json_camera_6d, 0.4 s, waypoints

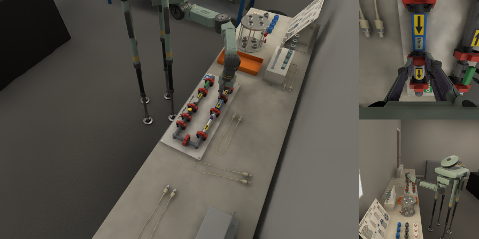R 262 -149 1352, 1 59 81, -88 -38 29, 27. Base. Camera 1080, -1 -59 -81
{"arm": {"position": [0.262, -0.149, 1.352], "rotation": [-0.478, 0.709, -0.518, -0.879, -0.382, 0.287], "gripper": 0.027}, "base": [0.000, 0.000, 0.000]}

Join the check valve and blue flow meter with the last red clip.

{"arm": {"position": [0.263, -0.150, 1.350], "rotation": [-0.477, 0.712, -0.515, -0.879, -0.383, 0.285], "gripper": 0.042}, "base": [0.000, 0.000, 0.000]}
